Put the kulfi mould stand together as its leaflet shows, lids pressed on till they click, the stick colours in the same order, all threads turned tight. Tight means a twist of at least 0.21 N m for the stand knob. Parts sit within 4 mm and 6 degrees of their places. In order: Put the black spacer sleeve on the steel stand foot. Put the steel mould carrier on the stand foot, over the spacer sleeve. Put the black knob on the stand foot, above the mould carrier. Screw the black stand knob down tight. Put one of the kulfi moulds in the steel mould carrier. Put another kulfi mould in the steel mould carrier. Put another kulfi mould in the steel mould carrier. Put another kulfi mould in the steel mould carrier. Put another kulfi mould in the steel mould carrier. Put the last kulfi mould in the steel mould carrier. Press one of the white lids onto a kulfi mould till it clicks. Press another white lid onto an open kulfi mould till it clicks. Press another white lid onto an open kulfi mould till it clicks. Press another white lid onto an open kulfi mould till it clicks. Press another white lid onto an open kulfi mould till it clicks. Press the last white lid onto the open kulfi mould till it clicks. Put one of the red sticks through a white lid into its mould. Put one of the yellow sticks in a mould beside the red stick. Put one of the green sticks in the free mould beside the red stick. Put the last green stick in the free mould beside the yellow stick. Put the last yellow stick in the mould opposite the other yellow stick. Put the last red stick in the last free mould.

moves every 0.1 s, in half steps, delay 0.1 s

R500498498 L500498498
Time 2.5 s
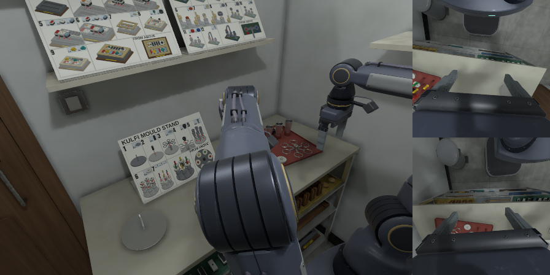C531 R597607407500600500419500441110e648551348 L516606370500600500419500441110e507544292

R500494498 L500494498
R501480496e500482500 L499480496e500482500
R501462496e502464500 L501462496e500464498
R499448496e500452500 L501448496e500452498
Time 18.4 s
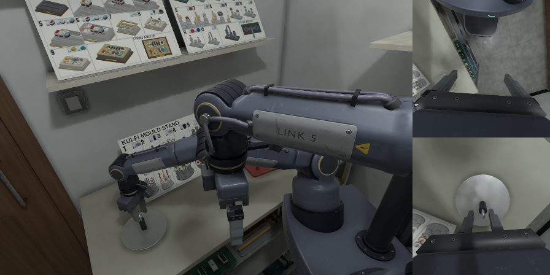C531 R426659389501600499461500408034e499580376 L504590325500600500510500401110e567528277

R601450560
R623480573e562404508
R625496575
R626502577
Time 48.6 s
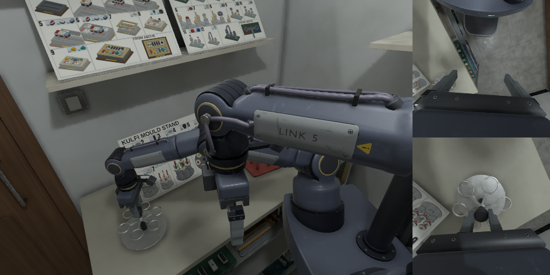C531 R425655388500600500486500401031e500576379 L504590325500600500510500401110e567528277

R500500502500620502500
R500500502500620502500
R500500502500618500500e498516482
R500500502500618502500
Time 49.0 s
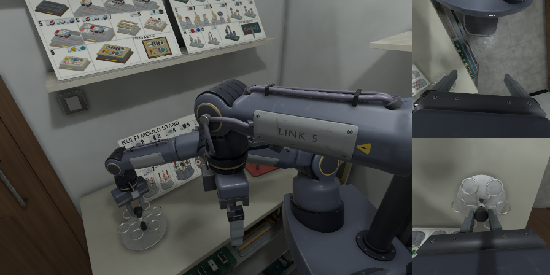C531 R424655388500600500417500445031e500577376 L504590324500600500510500401110e567528277

R500500502500618502500
R500500502500620500500
R502500501500620500500
R502500501502618500500
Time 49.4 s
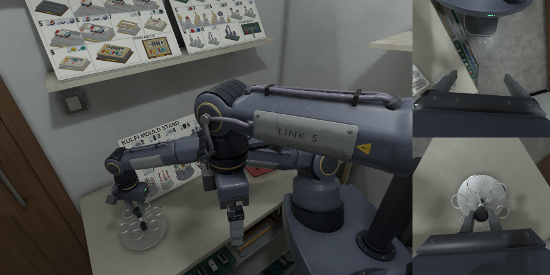C531 R424655388500600500403500524031e500579373 L504590324500600500510500401110e567528277

R502500501502620500500
R502500501500620500500
R502500501500614500500e501516485
R502500501500590500500
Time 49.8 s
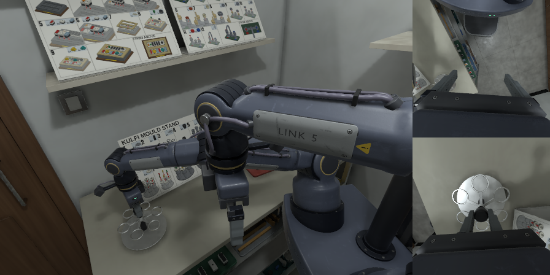C531 R424655388500600500453500588031e499581371 L504590325500600500510500401110e567528277

R502500501500558500500
R502500501500528500500
hold
hold
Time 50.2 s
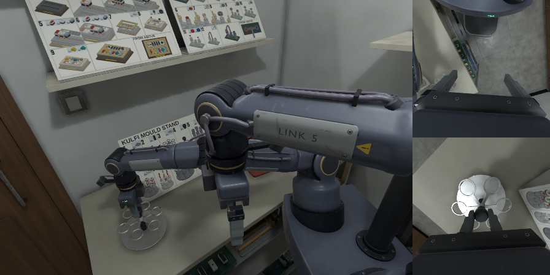C531 R424655388500600500497500600031e499582369 L504590325500600500510500401110e567528277

hold
R502498501500500500511
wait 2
R502496501
hold
R504496499500492500500
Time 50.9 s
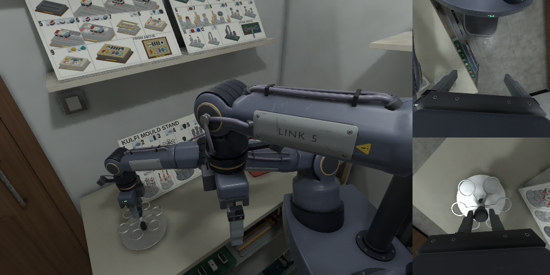C531 R424655388500600500498500600041e499582370 L504590325500600500510500401110e567528277

R503498497500456500500
R501498498500414500500
R502498500500390502500
R502498501500388502500
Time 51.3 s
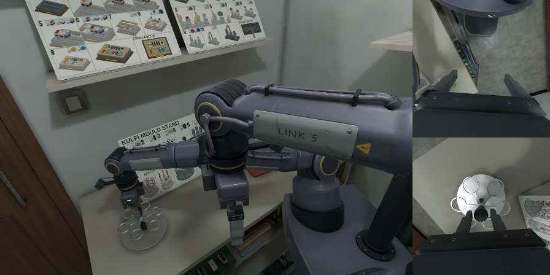C531 R424655388500600500469500595042e499582370 L504590325500600500510500401110e567528277

R504498499500388500500
R502498500502388500500
R502500501500388500500e498500509
R502500501500388500500
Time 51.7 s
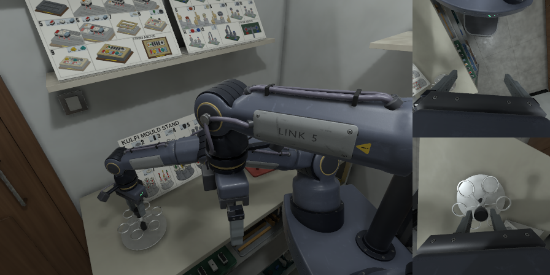C531 R424655388500600500410500544042e500579373 L504590325500600500510500401110e567528277

R504498499500386500500
R503498497500386500500
R502498500500386500500
R502498500500386500500
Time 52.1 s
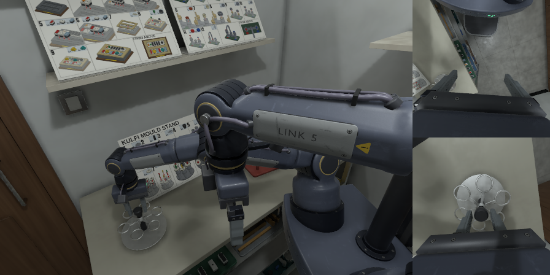C531 R424655388500600500406500466042e500578375 L504590325500600500510500401110e567528277

R502498501500388500500
R502498500500386500500e498502511
R502498500502388500500
R504498499502388500500
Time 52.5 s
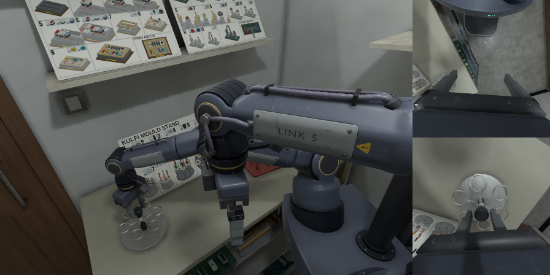C531 R424655388500600500459500409042e500576378 L504590325500600500510500401110e567528277

R504498501500386500500
R502498501500386500500
R502498500500388500500
R502496500500386500500
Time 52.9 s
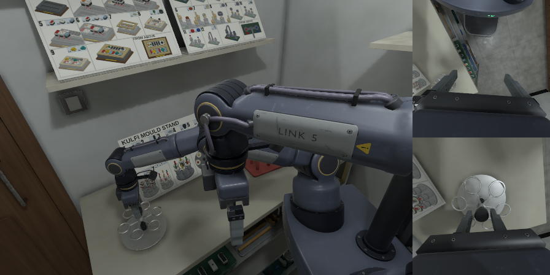C531 R424655388500600500536500407042e500575381 L504590325500600500510500401110e567528277

R502498500500388500500
R502498500500386500500e498504509
R502498500500386500500
R504498499500388500500
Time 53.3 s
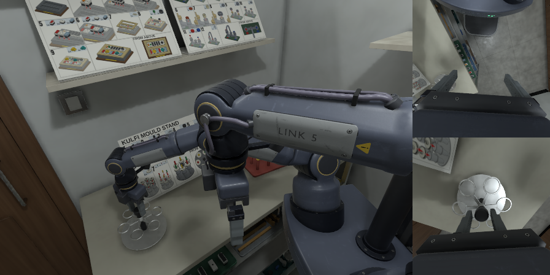C531 R424655388500600500592500462042e500575384 L504590325500600500510500401110e567528277

R504498499500388500500
R502498500500386502500
R502498500500390502500
R502498500500388500500
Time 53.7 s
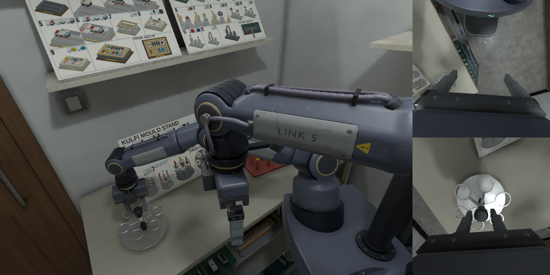C531 R424655388500600500592500539042e500574387 L504590325500600500510500401110e567528277

R504500499500386500500
R502500500500394500460
R502500500500432500460
R502500501500470500460
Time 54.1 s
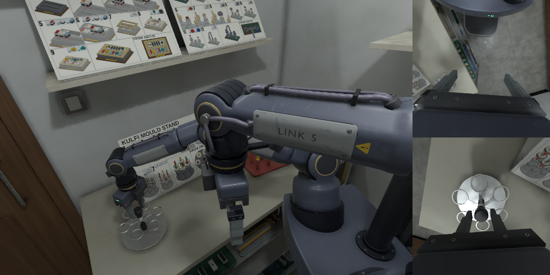C531 R424655388500600500538500592042e500574391 L504590325500600500510500401110e567528277

hold
R504498499500500500463
hold
R504498501500510500500
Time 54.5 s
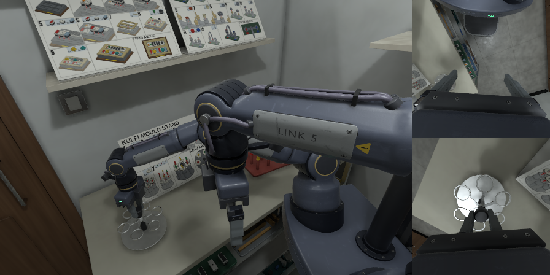C531 R424656388500600500525500597030e500575391 L504590325500600500510500401110e567528277

R504498501500548500500e498502484
R502498500502590500500
R502498500500614500500
R502498500500618500500
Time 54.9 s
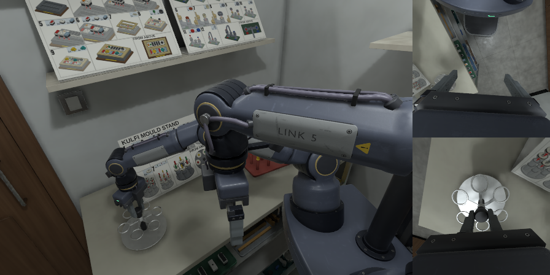C531 R424656388500600500554500584030e500575389 L504590325500600500510500401110e567528277

R502498500500618500500
R502498500500618500500
R502498500500616500500
R502498500500618500500
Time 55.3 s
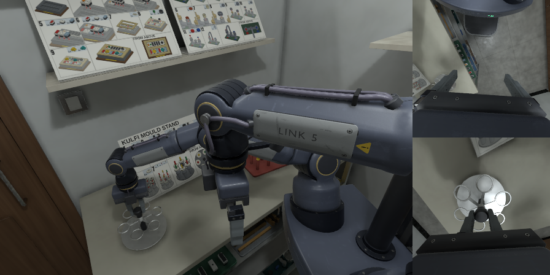C531 R424656388500600500599500516030e500575386 L504590325500600500510500401110e567528277

R502498500500618500500
R502498500500618500500e499508478
R502498500500618500500
R502498500500618500500
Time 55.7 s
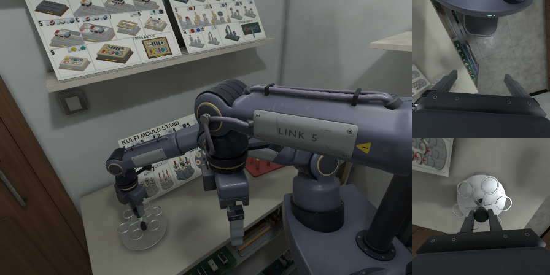C531 R424656388500600500578500437030e500575383 L504590325500600500510500401110e567528277

R500498500500618500500
R500498500500618500500
R500498500500618502500
R500498500500620502500
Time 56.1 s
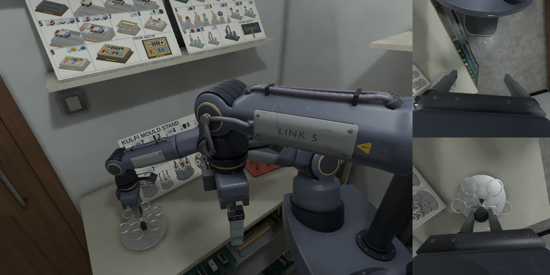C531 R425656388500600500506500400030e500576380 L504590325500600500510500401110e567528277

R500498502500620500500e498514484
R500498502500618502500
R500498502500620502500
R500498502500620502500
